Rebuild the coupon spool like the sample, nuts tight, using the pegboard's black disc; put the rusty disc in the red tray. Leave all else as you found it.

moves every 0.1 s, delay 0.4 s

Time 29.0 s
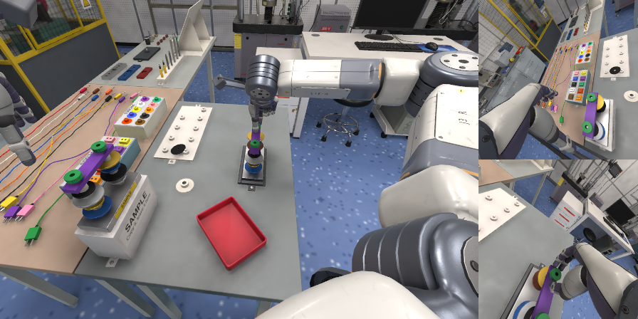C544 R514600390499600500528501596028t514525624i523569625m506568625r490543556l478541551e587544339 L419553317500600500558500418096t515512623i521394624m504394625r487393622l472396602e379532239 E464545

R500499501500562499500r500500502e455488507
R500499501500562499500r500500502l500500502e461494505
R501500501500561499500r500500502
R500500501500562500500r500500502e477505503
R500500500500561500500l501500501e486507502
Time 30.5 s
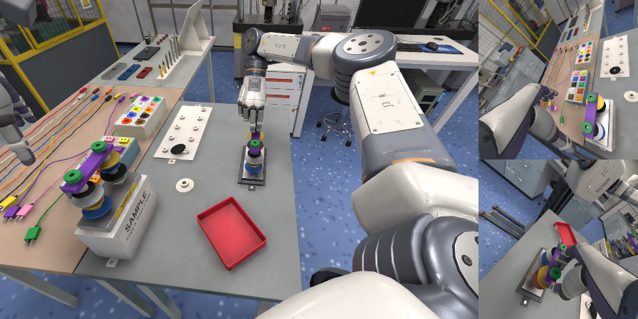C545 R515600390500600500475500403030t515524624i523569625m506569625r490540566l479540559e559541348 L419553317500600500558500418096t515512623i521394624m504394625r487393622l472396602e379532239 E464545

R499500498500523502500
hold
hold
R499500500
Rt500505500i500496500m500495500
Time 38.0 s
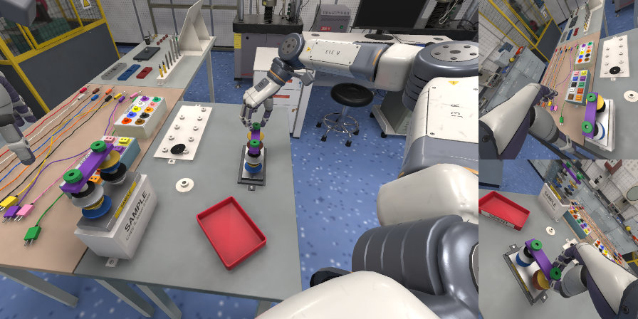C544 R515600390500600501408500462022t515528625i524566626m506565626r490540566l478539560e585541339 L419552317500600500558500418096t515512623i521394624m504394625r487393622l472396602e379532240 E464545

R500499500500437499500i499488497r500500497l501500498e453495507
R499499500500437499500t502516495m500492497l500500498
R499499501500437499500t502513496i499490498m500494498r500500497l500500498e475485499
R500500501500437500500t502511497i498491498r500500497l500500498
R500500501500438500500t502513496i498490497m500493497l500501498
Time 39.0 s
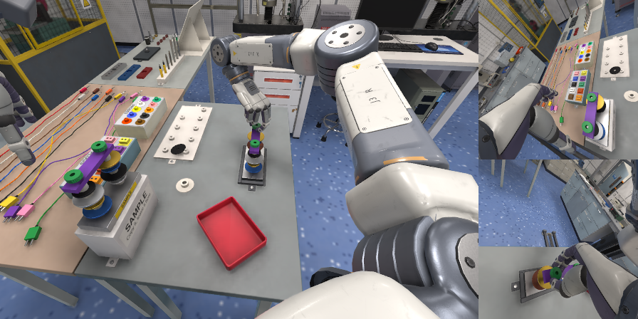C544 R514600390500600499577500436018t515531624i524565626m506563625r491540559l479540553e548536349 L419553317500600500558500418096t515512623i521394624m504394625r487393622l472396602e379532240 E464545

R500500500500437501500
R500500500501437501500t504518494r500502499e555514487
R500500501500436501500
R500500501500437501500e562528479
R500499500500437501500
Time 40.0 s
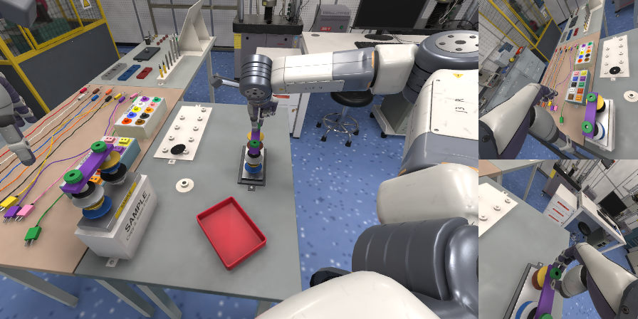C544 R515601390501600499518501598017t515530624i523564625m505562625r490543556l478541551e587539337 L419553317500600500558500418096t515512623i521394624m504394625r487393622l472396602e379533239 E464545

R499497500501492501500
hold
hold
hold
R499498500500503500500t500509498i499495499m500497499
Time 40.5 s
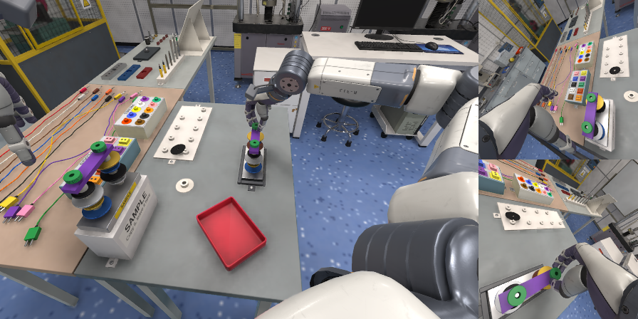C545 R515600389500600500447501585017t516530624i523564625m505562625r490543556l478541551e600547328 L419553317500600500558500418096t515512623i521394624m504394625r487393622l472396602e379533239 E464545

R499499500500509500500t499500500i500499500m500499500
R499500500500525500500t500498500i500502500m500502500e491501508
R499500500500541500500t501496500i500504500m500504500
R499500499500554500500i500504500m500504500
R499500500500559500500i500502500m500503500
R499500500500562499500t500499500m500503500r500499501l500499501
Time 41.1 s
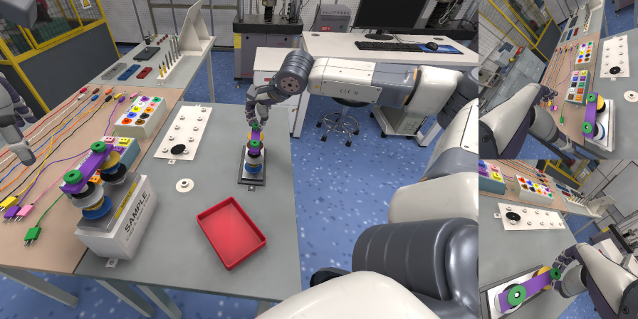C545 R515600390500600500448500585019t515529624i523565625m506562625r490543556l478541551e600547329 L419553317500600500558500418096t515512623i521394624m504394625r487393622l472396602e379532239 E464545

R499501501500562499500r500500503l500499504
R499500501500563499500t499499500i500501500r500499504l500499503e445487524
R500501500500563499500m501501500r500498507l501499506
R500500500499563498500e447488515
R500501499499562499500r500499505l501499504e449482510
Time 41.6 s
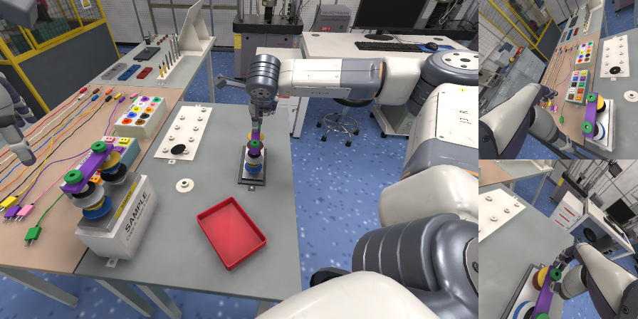C544 R515600390499600500528501596027t516525624i524568625m506567625r490543556l478541551e587543338 L419553317500600500558500418096t515512623i521394624m504394625r487393622l472396602e379532239 E464545

R500499501500563499500m500501500r500500502
R501499500500562499500r500500502e462494505
R501500500499562499500r500500501e468501504
R501499501500561500500e476502503
R500500501500562500500e486506501
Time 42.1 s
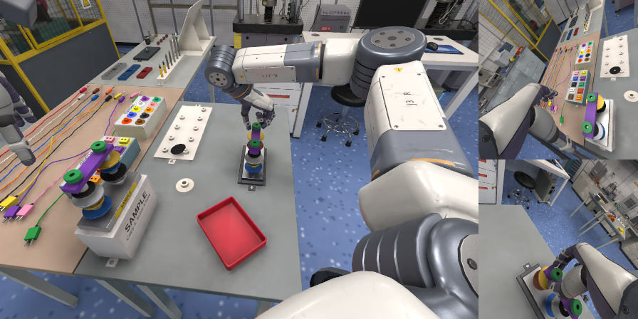C545 R514600390499600500594501535029t515525624i524569625m506569625r490540564l479539558e562537347 L419553317500600500558500418096t515512623i521394624m504394625r487393622l472396602e379532239 E464545

R501500501500562500500
R501500500500562500500
R502500500500562501500
R501500500500562501500
R501500500500562501500
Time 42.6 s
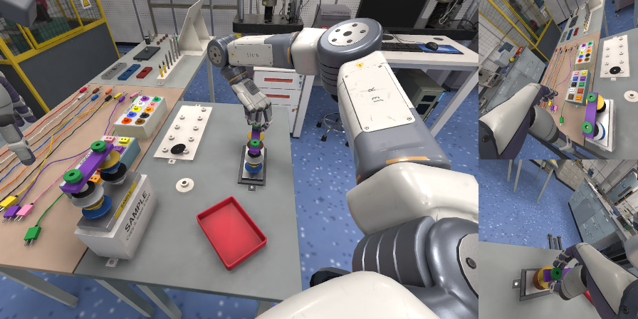C545 R514600390500600500571500429030t515524624i524569625m506570625r490540566l479539559e548537349 L419553317500600500558500418096t515512623i521394624m504394625r487393622l472396602e379532239 E464545

R501500499500562500500
R501499499500562500500
R501499499500562501500e563498477
R501499499501561501500
R500500498501546502500
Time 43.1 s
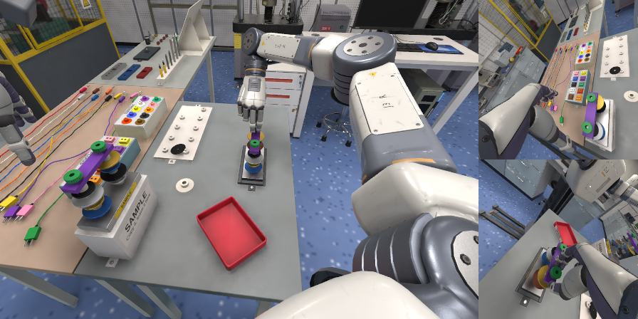C545 R515600390500600500476500403030t515524624i524569625m506570625r490540566l479539559e559541349 L419553317500600500558500418096t515512623i521394624m504394625r487393622l472396602e379532239 E464545

R499500498501523502500
hold
R499500500500500500500
R499500500
hold
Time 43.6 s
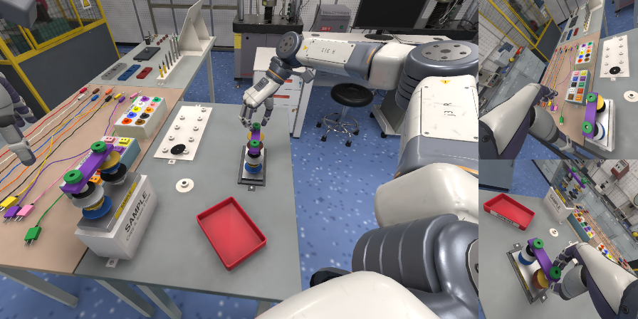C544 R515600390501600500408501460030t515524624i524569625m506570625r490540566l479539559e585542339 L419553317500600500558500418096t515512623i521394624m504394625r487393622l472396602e379533239 E464545

Rt500505500i500495500m500495500
hold
R500501500500493500500t500505500i500495500m500495500
R500501500500473499500t500501500i500499500m500499500
R500500500500452499500t500508498i500496499m500497499r500500499l500500499
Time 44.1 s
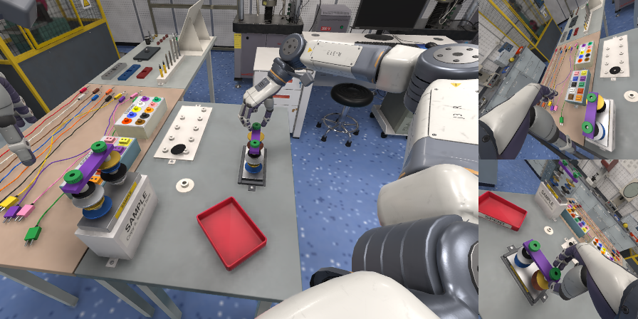C545 R515600390500600500404500471030t515524624i524569625m506570625r490540566l479539559e587542338 L419553317500600500558500418096t515512623i521394624m504394625r487393622l472396602e379532239 E464545

R499500501500440500500t501515495i499492497m500494497r500500497l500500497e441497524
R499500501500437500500t502519494i499490497m500492497l501500497
R499500500500437500500t502517494r500500497
R500499500500437500500t502517495i498489497m499492497r500500497l501501497
R500499500500437499500
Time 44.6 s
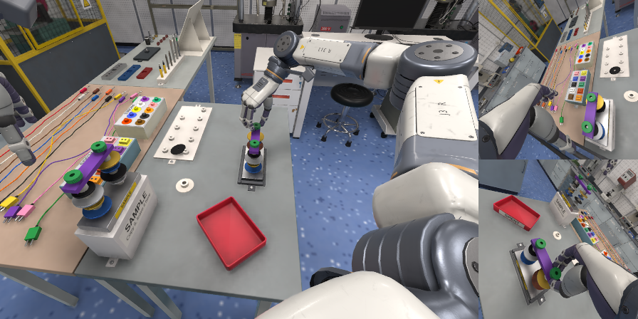C544 R515600390500600500418501443021t515529624i524565626m506565625r490540566l479539559e579542342 L419553317500600500558500418096t515512623i521394624m504394625r487393622l472396602e379532239 E464545

R500500500500437499500r500500497e466490502
R500500500500438499500t501513496i499491498m500494498r500500497l500500498
R500499500500438500500l500500498
R500500500500437500500t502515495i499490497r500501498e502482496
R500500500500438500500t502517495i499489497m500492497r500501498l500501499
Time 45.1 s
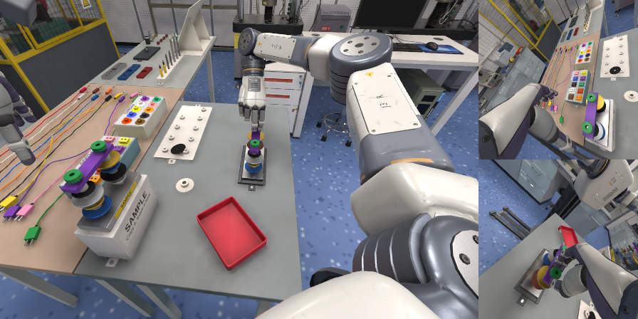C545 R515600390499600500508500400017t515532624i524565625m506563625r490540561l479540555e553541349 L419553317500600500558500418096t515512623i521394624m504394625r487393622l472396602e379532239 E464545

R500500500500437500500l500501499
R500500500500438500500r499501499
R500500501500438500500t504517494i498490497l500501499e532488492
R500500500500438500500
R500500500500438500500t504516495i498492497m500493497r500502499e547503489
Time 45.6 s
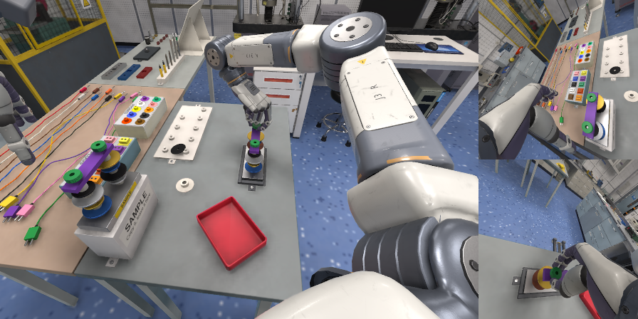C544 R514600390499600500585500448018t514531624i524565625m506564625r490541558l479540552e550533348 L419553317500600500558500418096t515512623i521394624m504394625r487393622l472396602e379532239 E464545

R500500500500437500500e557518487
R500500501501437500500
R500500501501438501500t504518494i499490497e558528479
R500499500500438501500
R500499500500439500500
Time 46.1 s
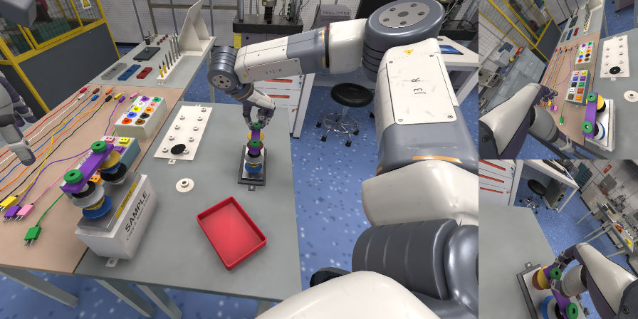C544 R514600390500600499588500547017t514531624i524564625m506563625r490542557l478542551e567530344 L419553317500600500558500418096t515512623i521394624m504394625r487393622l472396602e379532239 E464545

R500500501501443500500
R500500501501447501500
R500499501501462501500
R499497501
R499498500500494500500t502517494
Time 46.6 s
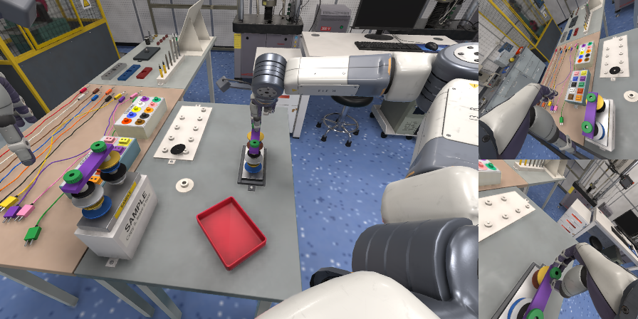C544 R515600389501600499494501600018t515531624i524564625m506563624r490543556l478542551e593542334 L419553317500600500558500418096t515512623i521394624m504394625r487393622l472396602e379532239 E464545

Rt502513496i499493498m500496499
Rt501512497
hold
hold
hold
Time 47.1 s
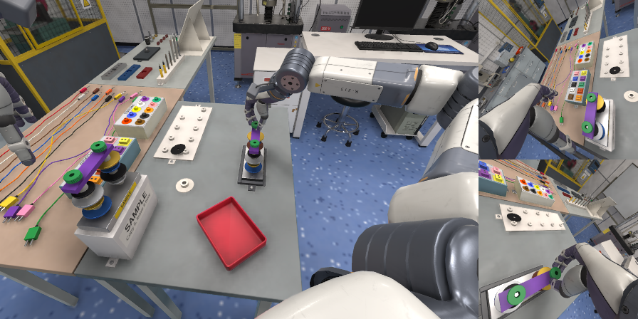C545 R515599390500600500445500583017t516531624i524564625m506563624r490543556l478542551e601547328 L419553317500600500558500418096t515512623i521394624m504394625r487393622l472396602e379532239 E464545

R500490500
R499482501500502500500
R494482507500511500500
R488493515500522500500
R479507525500532500500
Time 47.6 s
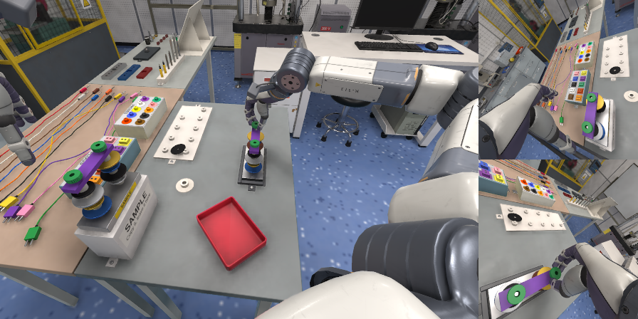C545 R515599389500600500444500583018t516531624i524565625m506563625r490543556l478542551e601547328 L419553317500600500558500418096t515512623i521394624m504394625r487393622l472396602e379532239 E464545

R473519533500538500500
R470528535500540499500t502514496i498492498e435483534
R471533535500542499500t502516495i498491498m499494498e427490532
R474538532501542499500t502518494i498489497m499493497e423500528
R477542528501541500500
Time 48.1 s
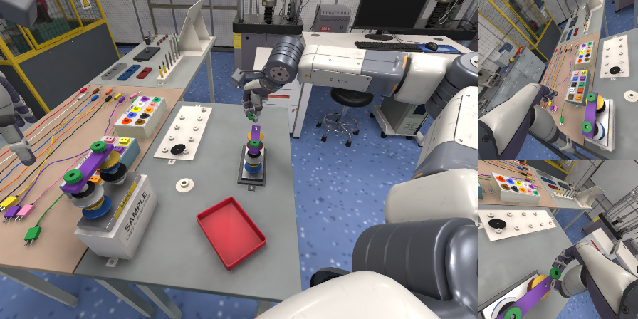C544 R511595395500600500467500594018t516531624i524565625m506563625r490543556l478542551e593542334 L419553317500600500558500418096t515512623i521394624m504394625r487393622l472396602e379532240 E464545

R483546521501537500500i499488496m500492497
R489546515500531500500
R495541507500519500500
R498532502501508500500t501516495i498490497m500494498
R500523500t501512497i499492498m500496499
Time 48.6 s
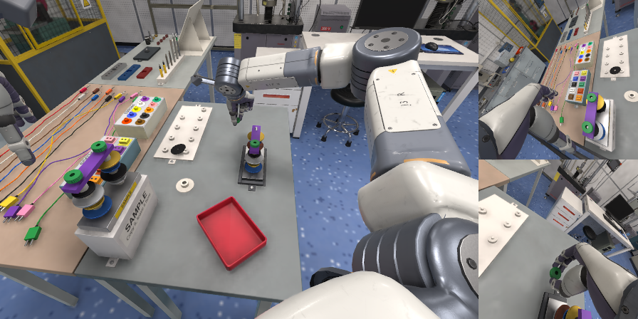C544 R498611410500600499533501594017t516531624i523565626m506563625r490543556l478542551e560540348 L419553317500600500558500418096t515512623i521394624m504394625r487393622l472396602e379532239 E464545

R500517500
R500509500i499492498
Rt501511497
hold
Rt501510497i499493498m500496498
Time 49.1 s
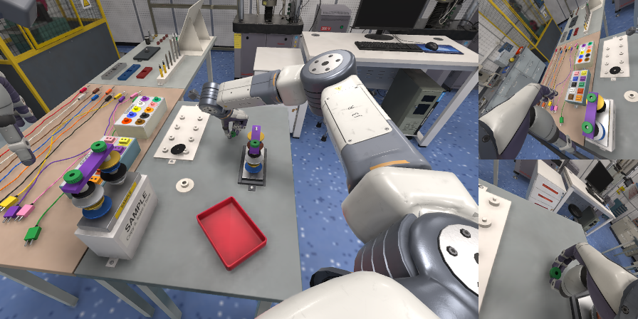C545 R495629414500600500559500580018t515531624i524564625m506563625r490543556l478542551e545550351 L419553317500600500558500418096t515512623i521394624m504394625r487393622l472396602e379532239 E464545

hold
Rt500505499i499497499m500498499
Rt500501500i499500500m500500501
Rt500498500i500502500m500502500
Rt500496500i500504500m500504500
Rt500491500i500509500m500510500r500499502l500499501
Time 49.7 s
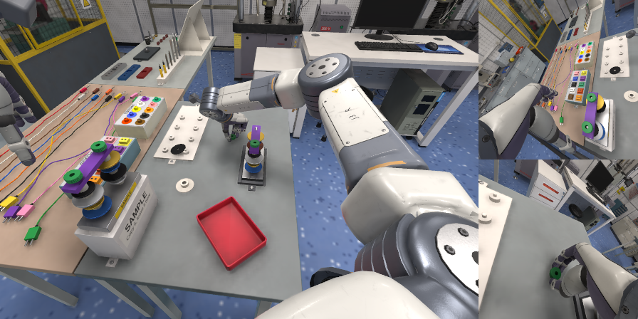C544 R495631414500600500559500581018t515530624i524564625m506563625r490543556l478542551e544551351 L419553317500600500558500418096t515512623i521394624m504394625r487393622l472396602e379532239 E464545

Ri500507500m500509500r500500504l501497503
Rr500499504l501498505
Rm500501500r500497504
Rr500498504l500500502
Rr500499505l500501503
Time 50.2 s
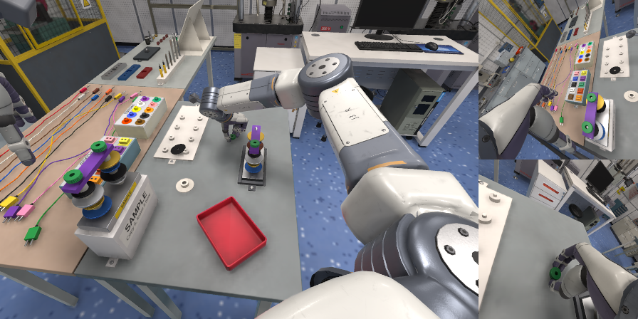C545 R495631414500600500559500581025t515527624i524568626m506566625r490543556l478542551e544551351 L419553317500600500558500418096t515512623i521394624m504394625r487393622l472396602e379532239 E464545

hold
Rr500500502l500500503
R500495500r500500501
R500486500
R500477500
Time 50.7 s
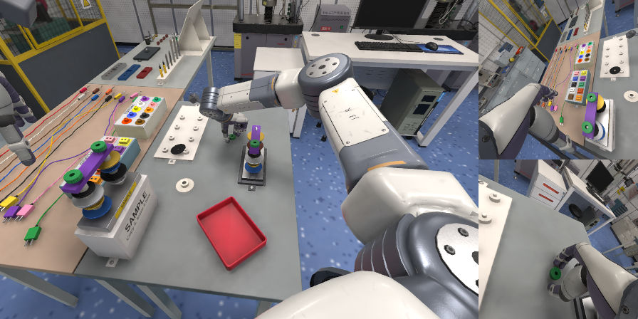C545 R495631414500600500559500581038t515520625i524573626m506573625r490540563l479539556e544551351 L419553317500600500558500418096t515512623i521394624m504394625r487393622l472396602e379532239 E464545

R500472500
R501465497500505500500
R503458492499512500500
R506454483500520500500
R510455473500526500500
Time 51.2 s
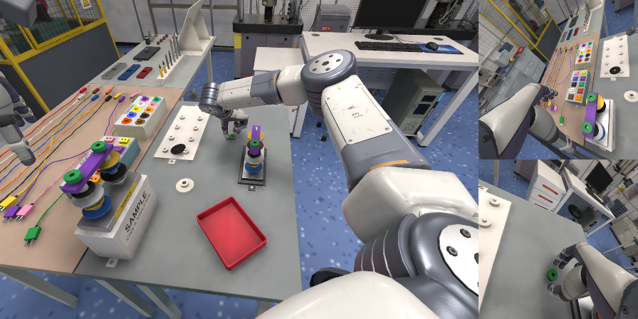C545 R495627414500600500559500581038t515520625i524573626m506573625r490540566l478539559e545549351 L419553317500600500558500418096t515512623i521394624m504394625r487393622l472396602e379532239 E464545

R514460463500530500500e506478496
R517466457499532500500
R520472452499533499500
R520478450499533499500e513482494
R521484448499533499500e514477492
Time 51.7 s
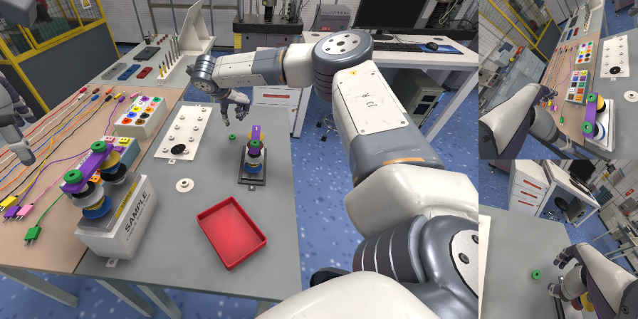C545 R497607408500600501576500565038t515520625i524574626m506573625r490540566l478539559e548540350 L419553317500600500558500418096t515512623i521394624m504394625r487393622l472396602e379532239 E464545

R522489446499532500500e517479492
R520497451499529500500e518491495
R516507461499526500500e515502498
R510517476499519500500
R505523488498511499500
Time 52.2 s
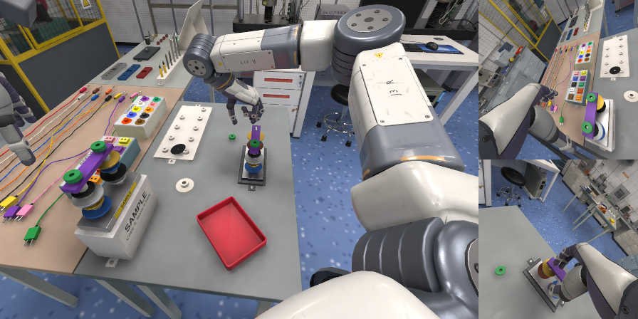C545 R506594386500600501598500517038t515520625i524574626m506573625r490540566l478539559e554530347 L419553317500600500558500418096t515512623i521394624m504394625r487393622l472396602e379532239 E464545

R501520497
R499512499
R500504500
R500500500
hold
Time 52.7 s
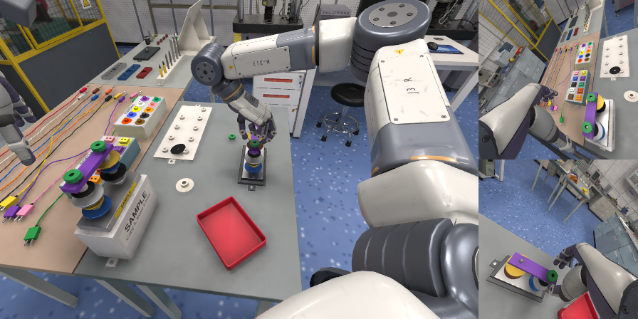C545 R512597370500600500598500481038t515520625i524574626m506573625r490540566l478539559e560530346 L419553317500600500558500418096t515512623i521394624m504394625r487393622l472396602e379532239 E464545

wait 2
R499500500501500501500t500512500i500488500m500489500
R499501500t501510498i499495499m500495499r500500499
Rt500504500i500496500m500496500r500500501
Rt500504500i500496500m500496500
Rt500508498i500494499m500495499r500500499
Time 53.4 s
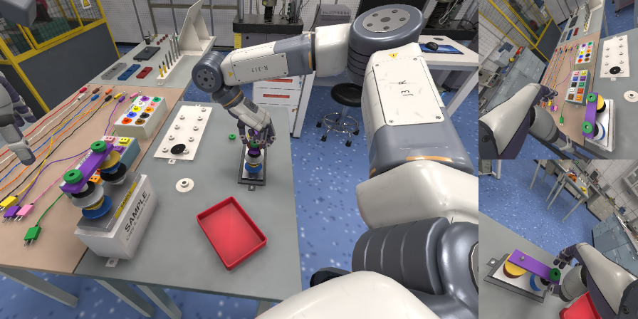C545 R512600370500600499598500480038t515520625i524574626m506573625r490540566l478539559e559531346 L419553317500600500558500418096t515512623i521394624m504394625r487393622l472396602e379532239 E464545

Rt502525491i498487496m499487495r500500497l501500498
Rt504535483i497482493m499483491
R500499500500497500500t503531486i498484494m499485492r500500497l501501497
R500499500500478500500t503530487m500484493r500500497
R500499499500458500500t502528489m500485494r500500497l500500498e513492495
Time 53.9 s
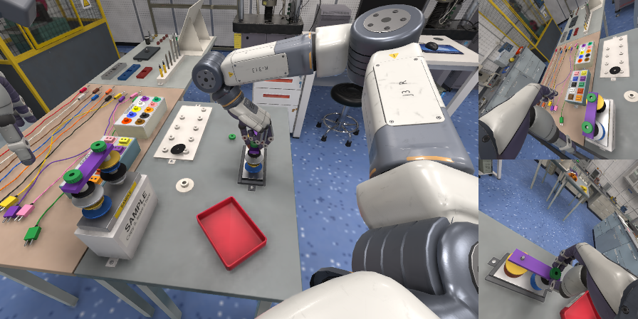C545 R512600370499600500598501480020t515529624i524565626m506565626r490540566l478539559e559531346 L419553317500600500558500418096t515512623i521394624m504394625r487393622l472396602e379532239 E464545

R501499499500445500500t502526490i497486496m500486495r500500497l500500498
R501499499500441500500t501523491i498488496m500487495r500500497l500500498
R501499500500441500500t501520493i498490497m500489496l500501498
R500500500500442500500t500518494i499491497m500491496r500501497l500501498
R500500500500442500500t500516495i498492498m500492497l500501498
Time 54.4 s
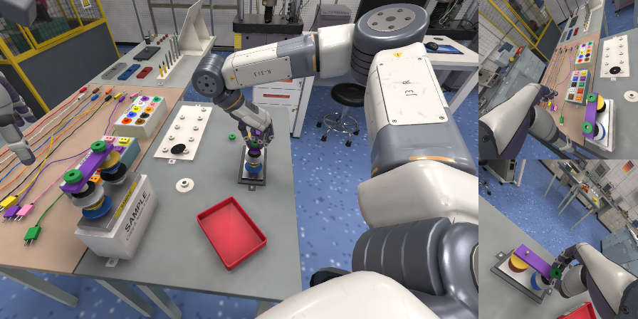C545 R512601370500600500600500497016t516532623i524563625m506564625r490540562l479540556e561530346 L419553317500600500558500418096t515512623i521394624m504394625r487393622l472396602e379532239 E464545

R500500499500442500500t500515495i499493498l500501498e557532479
R501500500500441500500t501514496m500493497r499501499
R501500500501441500500m500492497
R501499500501442501500t502516495m500491497r500502499
R501499500500446501500t501517495
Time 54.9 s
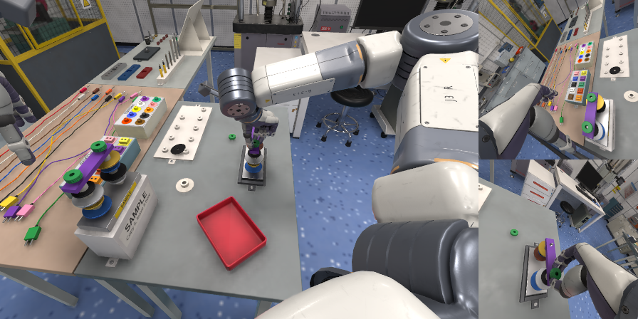C544 R512601370500600499551501586018t515531624i524563625m506564625r490541557l478541552e580532340 L419553317500600500558500418096t515512623i521394624m504394625r487393622l472396602e379532239 E464545

R501499501500462501500m500491496
R500499501501482501500
hold
R500499500500500500500
hold
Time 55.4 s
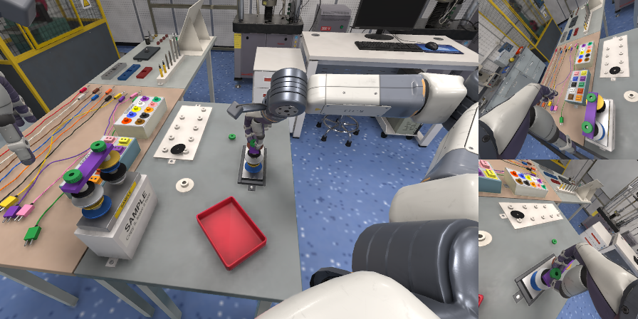C545 R512600369500600499459501591018t515531624i524563625m506564625r490543556l478542551e603548326 L419552317500600500558500418096t515512623i521394624m504394625r487393622l472396602e379532239 E464545

hold
R500499500500503500500t501510497i499496499m499495498
R500498500500509500500t500502500i500499500m500499500
R500498500500525500500t500498500i500502500m500502500
R499498500499543500500t500496500i500504500m500504500e475487523
R499499500500555500500t500496500i500504500
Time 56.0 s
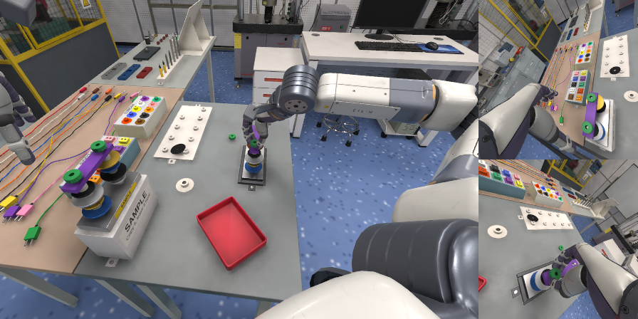C545 R512600369500600500445500583018t515530624i524563625m507564625r490543556l478542551e606550324 L419552317500600500558500418096t515512623i521394624m504394625r487393622l472396602e379532239 E464545

R499500500500560499500t500497500i500503500
R499501500500561499500m500501500r500498502l500499502e444477534
R499500500500562499500t500499500m500501500r500499504l501498503
R499500500500563499500i499501500r500497505l501498505e445480524
R499500500499562499500r500499506l500499504e449479517
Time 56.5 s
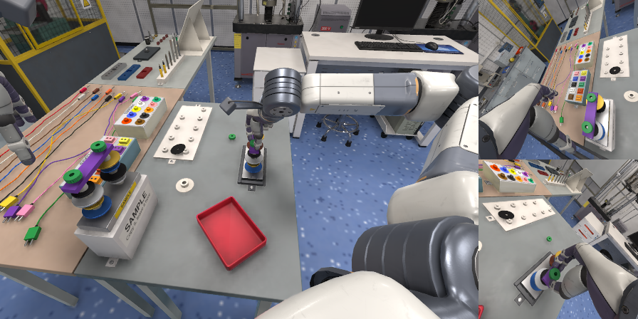C544 R512600369499600499481501598024t515527624i524566625m506567625r490543556l478542551e598546331 L419552317500600500558500418096t515512623i521394624m504394625r487393622l472396602e379532239 E464545

R500501500499563499500e452476511
R500500501499563499500r500500504l500500502e462482507
R500499501500562500500
R500499501500562500500r500500502l500500502
R501501500500561500500l500500502
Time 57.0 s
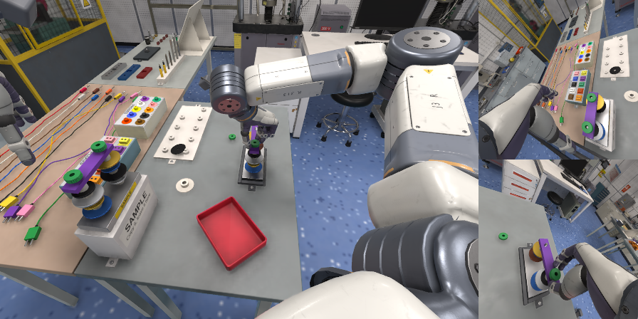C545 R512600370499600500580501560029t515525624i524569625m506569625r491540561l479540556e572536344 L419553317500600500558500418096t515512623i521394624m504394625r487393622l472396602e379532239 E464545

R501501501500561500500e496508503
R501500501500561500500
R501500500500562500500
R501500500500562500500
R501500500500561500500
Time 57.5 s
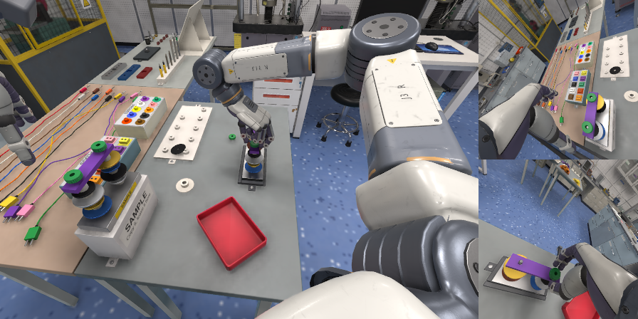C544 R512600370499600501595501470029t515525624i523569625m506569625r490540565l478540558e560535347 L419553317500600500558500418096t515512623i521394624m504394625r487393622l472396602e379532239 E464545

R501500500500561501500
R501500499500562501500
R502499499500562501500
R501499499500562501500
R501500499500561500500e552510471
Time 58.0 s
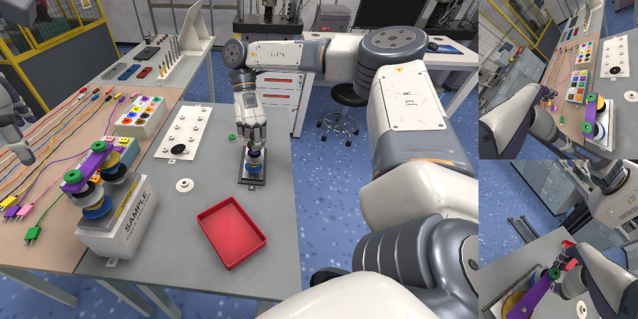C545 R512600370501600501524501403029t515525624i523569625m506569625r490540566l478539559e567539346 L419553317500600500558500418096t515512623i521394624m504394625r487393622l472396602e379532239 E464545

R500501499501561500500
R500501499501543501500
R499500499501521502500
R499500500500505501500
R499500500
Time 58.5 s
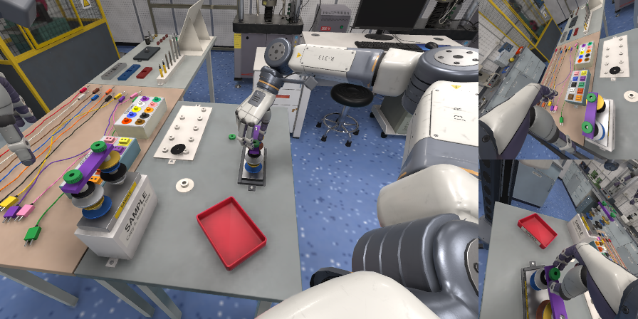C545 R512600370501600500429500430029t515525624i523569625m506569625r490540566l478539559e590543337 L419553317500600500558500418096t515512623i521394624m504394625r487393622l472396602e379532239 E464545

hold
Rt500505500i500495500m500495500
R501501500501500500500
R501502501501491500500t500505500i500495500m500495500
R500502501501470499500t500501500i500499500m500499500
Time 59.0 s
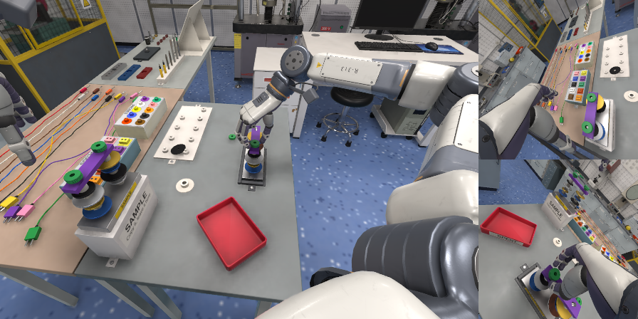C545 R512600370500600499404500472029t515525624i523569625m506569625r490540566l478539559e598546330 L419553317500600500558500418096t515512623i521394624m504394625r487393622l472396602e379533239 E464545

R500502501500450499500t501508498i500495499m500495498r500500499l501500499e461486526
R499502501500440499500t501515495i499491497m500492496r500500497l501500497
R499501501499438500500t501518494i499490497m499490496
R500501500499436500500r500500497e448491523
R500500500500437500500t501518494i498490497r500500497l500500498
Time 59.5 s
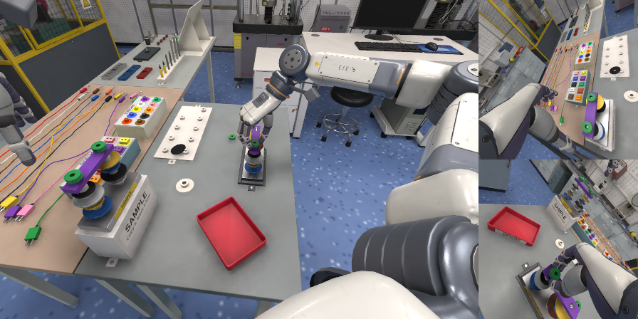C544 R513600370500600501409501458021t515529624i524566626m506566626r490540566l478539559e595545333 L419553317500600500558500418096t515512623i521394624m504394625r487393622l472396602e379533240 E464545

R499500500500437499500m500490497l500500498
R499500500500437499500r499500497l501501498
R499501500500437499500t501517494r499500497l501501498e470492506
R499500500500437500500
R499500500500437500500t500518494r500501498l500500498e484480499
